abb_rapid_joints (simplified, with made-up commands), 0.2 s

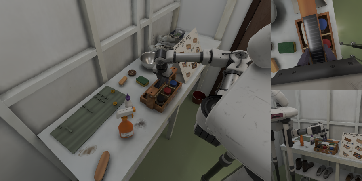R joints 83 103 -90 118 -95 92 115, 646 -239 142, 5 -32 -95, -98 -18 1, 47. Torso joints 684. Base. Camera 205 398 795, 53 -47 -70, -68 -73 -3
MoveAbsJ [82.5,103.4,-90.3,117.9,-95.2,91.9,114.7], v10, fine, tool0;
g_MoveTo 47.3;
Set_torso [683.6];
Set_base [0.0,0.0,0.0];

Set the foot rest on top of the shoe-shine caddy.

MoveAbsJ [82.5,103.3,-90.4,117.9,-95.3,91.8,114.8], v10, fine, tool0;
g_MoveTo 37.4;
Set_base [0.1,0.2,0.0];
